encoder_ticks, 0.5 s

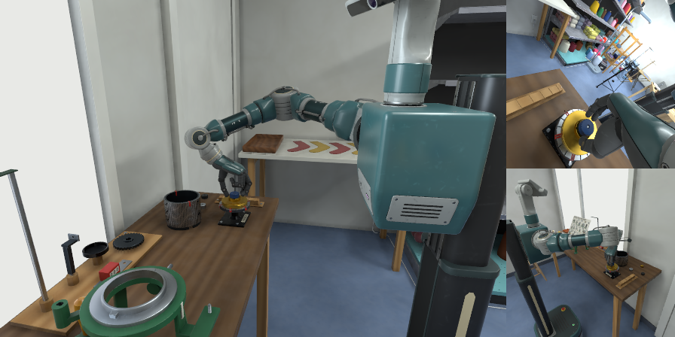R joints 102 48 -117 88 -69 110 17, 455 -292 100, -4 0 -100, -94 -33 4, 37, tips 15 21 124, 23 73 126, 7 73 125, -10 40 66, -21 39 59. Torso joints 647. Base. Camera 236 613 469, 16 -94 -29, -99 -17 0
3207,2595,715,3050,1262,3296,2246,37,15,21,124,23,73,126,7,73,125,-10,40,66,-21,39,59,647,0,0,2048

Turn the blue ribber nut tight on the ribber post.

3291,2631,633,3344,877,3230,1765,38,15,20,124,23,73,126,7,73,125,-10,40,66,-21,39,59,647,0,0,2048
